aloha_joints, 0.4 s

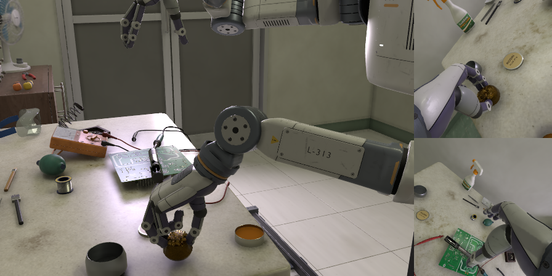R joints 81 45 -55 105 60 -97 49, 589 -209 1062, 0 0 -100, 100 0 0, 96, tips 15 -12 123, 21 106 124, 4 106 125, -13 107 122, -28 104 102. L joints 47 25 -54 85 36 -64 24, 641 85 768, 1 0 -100, -92 39 -1, 27, tips 16 -27 123, 23 -70 125, 6 -69 125, -10 -40 61, -21 -40 55. Torso joints 631. Camera 799 686 1147, -32 -89 -31, -94 34 -2
[0.826, 0.429, -0.936, 1.479, 0.625, -1.113, 0.414, 0.29, 0.016, -0.027, 0.123, 0.023, -0.070, 0.125, 0.006, -0.069, 0.125, -0.010, -0.040, 0.061, -0.021, -0.040, 0.055, 1.409, 0.779, -0.961, 1.835, 1.042, -1.686, 0.850, 1.00, 0.015, -0.012, 0.123, 0.021, 0.106, 0.124, 0.004, 0.106, 0.125, -0.013, 0.107, 0.122, -0.028, 0.104, 0.102, 0.631]

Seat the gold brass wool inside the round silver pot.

[0.950, 0.378, -0.897, 1.429, 0.662, -1.228, 0.417, 0.16, 0.016, -0.027, 0.124, 0.023, -0.068, 0.125, 0.006, -0.068, 0.124, -0.011, -0.041, 0.060, -0.021, -0.040, 0.055, 1.409, 0.779, -0.961, 1.834, 1.042, -1.685, 0.849, 1.00, 0.015, -0.012, 0.123, 0.021, 0.106, 0.124, 0.004, 0.106, 0.125, -0.013, 0.107, 0.122, -0.028, 0.104, 0.102, 0.631]
